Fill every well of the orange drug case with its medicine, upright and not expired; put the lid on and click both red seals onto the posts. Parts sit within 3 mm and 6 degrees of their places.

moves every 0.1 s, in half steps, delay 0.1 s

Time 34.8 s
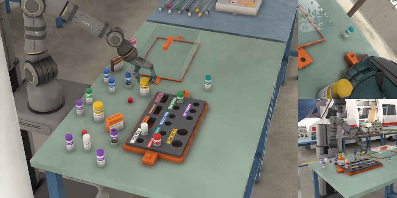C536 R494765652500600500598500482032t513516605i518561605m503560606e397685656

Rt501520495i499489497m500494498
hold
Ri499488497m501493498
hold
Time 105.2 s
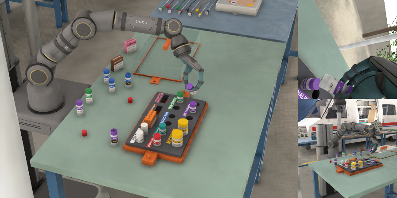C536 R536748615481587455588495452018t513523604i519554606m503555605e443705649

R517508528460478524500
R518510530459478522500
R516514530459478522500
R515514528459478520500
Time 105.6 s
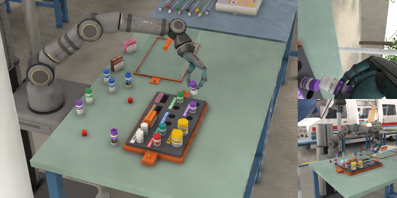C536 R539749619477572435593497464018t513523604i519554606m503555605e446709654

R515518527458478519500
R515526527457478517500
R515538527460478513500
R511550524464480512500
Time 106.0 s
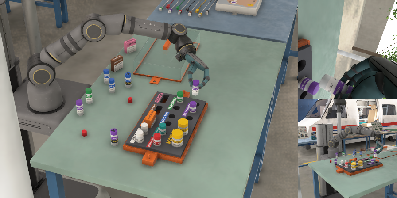C536 R542752623480553417597499476018t513523604i519554606m503555605e448712659

R508556514475486508500
R503554507
R500536500494496502500
hold
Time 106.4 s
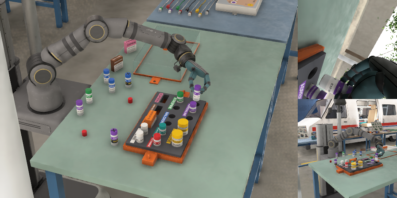C536 R543760625483542411598501482018t513523604i519554606m503555605e449716663

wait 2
R499500498
hold
R499502498500500496500
R497504499503500490500
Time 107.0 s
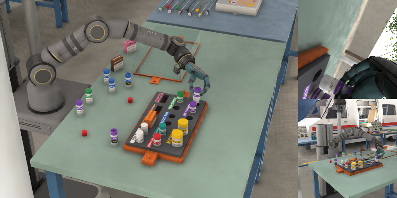C536 R543761625484542411598500483018t513523604i519554606m503555605e449716663

R497506499502500489500
R497508499502500489500
R499510496501500491500
R499512498t503518494i498486495m501493497
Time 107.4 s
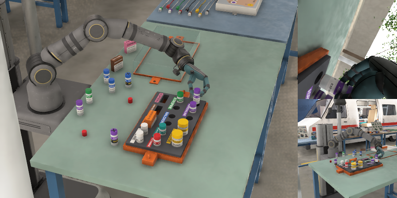C536 R543763625487544411598495483018t513523604i519554606m503555605e449715664

R499514498
R499514498
R499514498
R499514498
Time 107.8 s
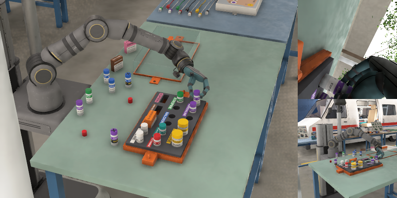C536 R543765625487544411598493483018t513523604i517554605m504554605e449716664

R499518498
R501500497500500500500
Ri500487496m500496499
R501496497
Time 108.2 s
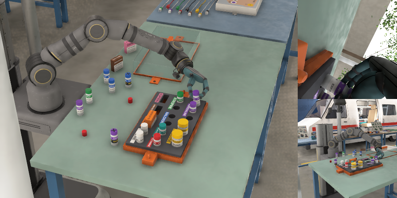C536 R543765625487544411598493483018t512522604i517553605m504553604e449716664

hold
hold
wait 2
R499504498
R499508498
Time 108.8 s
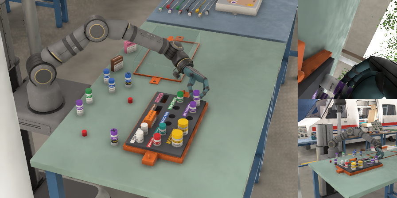C536 R543765625487544411598493483018t513523604i517553606m504554605e449716664

R499512498501500502500
R499516498
R499520498
R501500497500500500500
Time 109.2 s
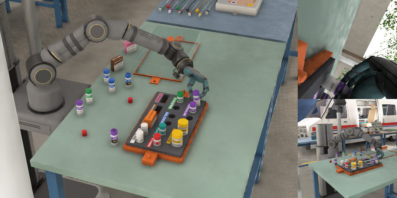C536 R542765625487544411598493483018t512523604i517554606m504553605e449716664

R501496497
hold
hold
hold
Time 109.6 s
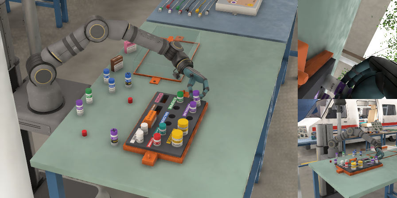C536 R543765625487544411598493483018t512523604i517554606m504554605e449716664

hold
R499494498501500504500
R501490497502500506500
R501488497502500512500
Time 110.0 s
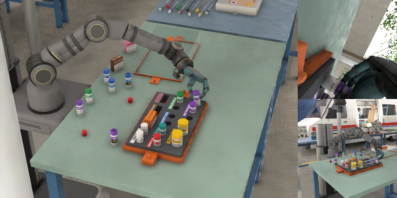C536 R543765625487544411598495483018t512523604i517554606m504553605e449716664

R502490495503500514500
R502492495504500516500
R502494495503500514500
hold
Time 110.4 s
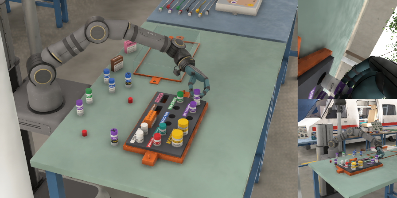C536 R543763625483544412598502483018t513523604i517554606m504553605e450716662

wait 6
R499498498
hold
hold
R497498499503500501500
R497498499507500502500
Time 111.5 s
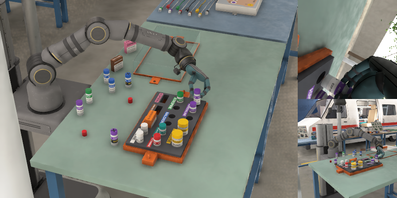C536 R543763625482544412598504483018t513523604i517554606m504553605e450717662

R496500501509500501500
R498500501509500501500
R498502501507500502500
hold
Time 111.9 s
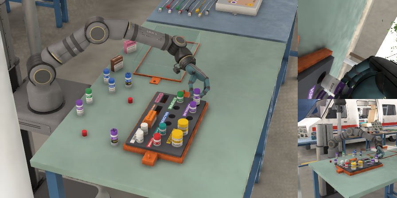C536 R543763625482548414598506483018t513523604i517554606m504553605e450716661

hold
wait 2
R499502498
R499504498
R499508498
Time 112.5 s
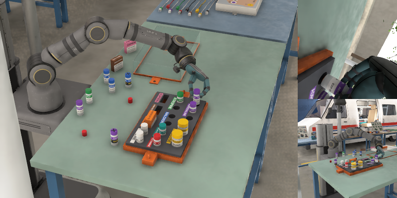C536 R543764625482549415598506483018t513523604i517554606m504553605e450716661

R499510498
R499512498
R499514498
R499514498
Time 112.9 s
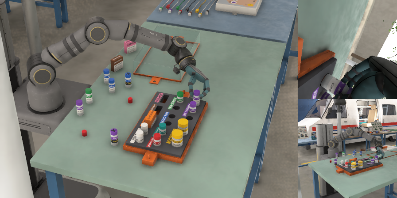C536 R543765625482549415598506483018t513523604i517554606m504553605e450716661

R499514498
R499514498
R499514498
R499514498t502519494i500486495
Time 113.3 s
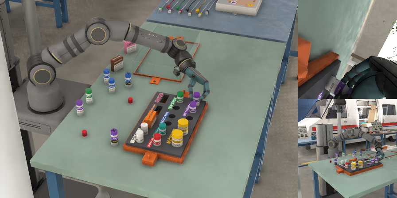C536 R543768625482549414598506483018t513523604i517554606m504553605e451717661

R499514498
R499512498
R499508498
hold
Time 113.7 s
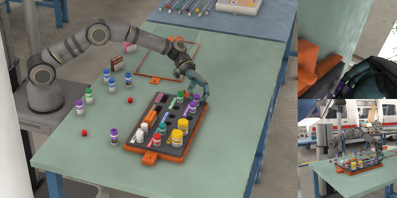C536 R543770625482549414598506483018t512523604i518553606m504554605e451718662

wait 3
Rt502512497i499492497m500497498
Rt500502500i500499500m500499500
Rt500499500i500501500m500501500
Rt500499500i500501500m500502500
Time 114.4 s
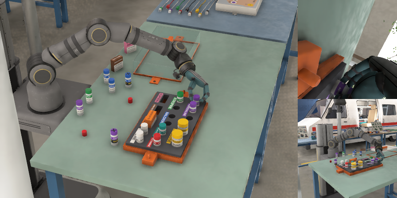C536 R543770625482549414598506483020t512522605i518554606m504554605e451718662

Rt500499500i500502500m500502500
Rt500498500i500503500m500503500
Rt501493499i500509499m500507500
R499496498t501490500i500511500m500510500
R499480498t501493500i500508500
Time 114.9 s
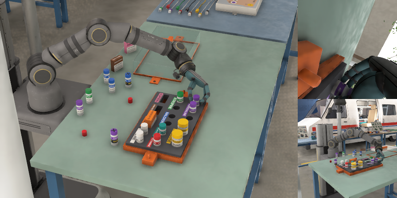C536 R543770625482549414598506483030t512517604i518560605m504559605e451718662

R497458499502500499500t501497500
R486434503506504498500
R471422509511510496500
R445436519521520494500i499500500
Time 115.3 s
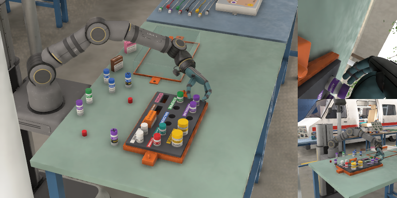C536 R542764625481550415598506482041t513512604i518566606m504566605e449714661

R420458527529528491500
R405478533534532489500
R398488535535534486500
R395492534537536486500
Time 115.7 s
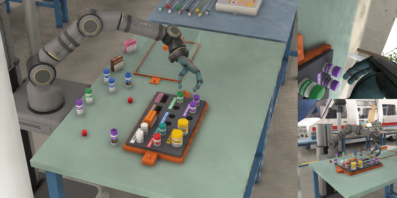C536 R530758630474563427595505470041t513512604i517566606m504566605e440703660

R393494535537536484500
R392496536536536482500
R392496536535536480500
R391496534534536478500
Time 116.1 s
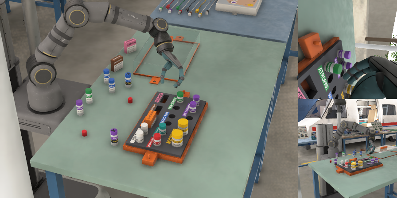C536 R513757636468578446588503453041t513512604i517566606m504566605e428694658

R391496534534536476500
R391498534531536475500
R390498536530536473500
R389498535530536471500
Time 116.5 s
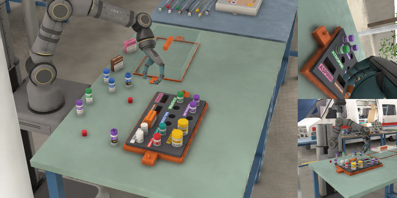C536 R496757643472590467578502438041t513512604i517566606m504566605e413687654

R390498536530536471500
R389500535527536470500
R390502536524534469500
R393506535523534470500
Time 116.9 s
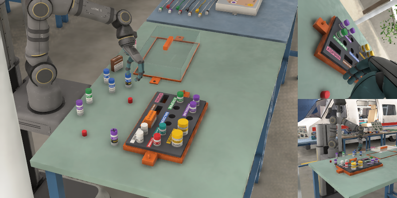C536 R479757649483597486565501424041t513512604i517566606m504566605e396685647

R401510532521530470500
R420516525517526476500
R443520518511518483500
R469516508
